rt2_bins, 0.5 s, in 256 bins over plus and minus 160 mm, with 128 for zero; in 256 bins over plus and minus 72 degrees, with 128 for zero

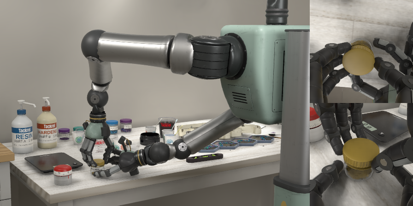R 597 314 24, 66 69 -31, 75 -63 20, 58, tips 0 -39 145, 23 103 129, 0 37 147, -23 99 133. L 602 320 53, 0 0 -100, 5 -100 0, 44, tips 0 27 144, 23 -25 145, 0 -35 147, -23 -25 146. Camera -1008 1079 548, 84 -52 -16, -53 -85 1

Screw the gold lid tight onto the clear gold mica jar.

0 128 128 128 128 128 128 138 128 128 128 128 128 128 128 128 128 128 128 128 128 128 130 128 128 128 161 128 148 135 128 118 130 128 110 132 128 118 131
